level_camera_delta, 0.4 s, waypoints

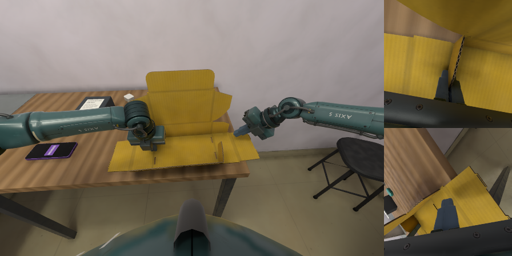R 179 437 424, -56 78 27, 71 62 -32, 0. L -145 456 367, -1 97 26, 100 0 5, 2. Base. Head 0 44. Camera 475, 0 69 72, 100 0 0

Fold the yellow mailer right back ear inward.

R505500551485488515500 L499508499498500500498 B500500500
